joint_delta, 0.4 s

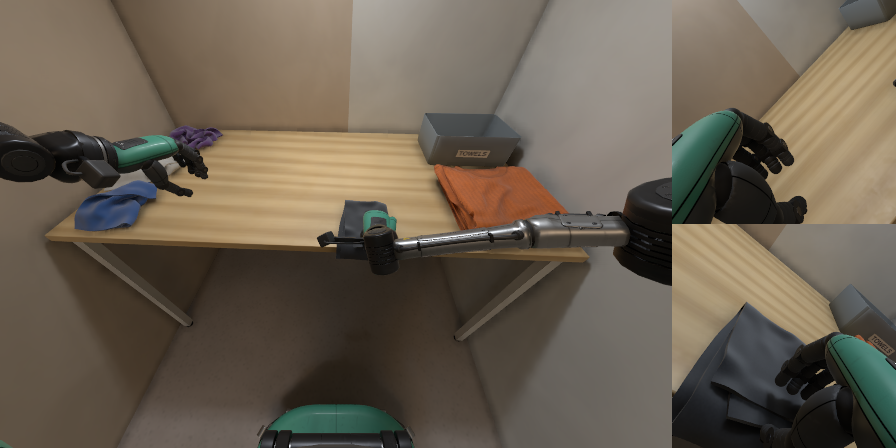R joints 91 36 -113 113 17 -78 109, 528 -87 43, 31 -5 -95, 94 -15 31, 38, tips 15 20 125, 21 73 125, 4 73 126, -12 74 122, -28 76 109. L joints 38 89 -29 120 82 -35 9, 521 294 225, 32 -14 -94, -85 40 -35, 31, tips 15 -24 124, 21 -69 125, 4 -69 125, -13 -70 122, -28 -72 109. Torso joints 245. Base. Head 0 39. Camera 139 0 498, 69 0 -72, 0 -100 0

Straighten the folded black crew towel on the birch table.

R490495497488488506504499t500500500i500500500m500501500l501500500 L500500500500500500500501t500500500i500500500m500500500r500500500 B500500500
